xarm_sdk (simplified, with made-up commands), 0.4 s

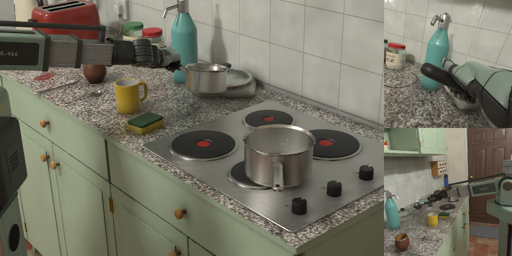R 564 -470 982, 52 8 -85, 71 -60 38, 0, tips 64 96 79, 21 47 84, 5 40 75, -12 41 72. Camera -1401 -820 1672, 90 12 -41, 12 -99 -4
arm.set_servo_cartesian([564.5, -470.2, 982.5, 156.0, -21.6, 59.1])
arm.set_gripper_position(0)
arm.move_thumb(64.1, 96.5, 79.0)
arm.move_index(21.4, 46.8, 83.7)
arm.move_middle(4.7, 40.2, 75.5)
arm.move_ring(-11.6, 41.2, 71.5)

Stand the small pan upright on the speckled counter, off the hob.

arm.set_servo_cartesian([562.5, -469.8, 958.7, 156.8, -21.3, 56.7])
arm.set_gripper_position(3)
arm.move_thumb(64.7, 95.5, 79.9)
arm.move_index(21.7, 47.3, 80.7)
arm.move_middle(4.8, 40.9, 72.7)
arm.move_ring(-11.4, 41.7, 69.6)
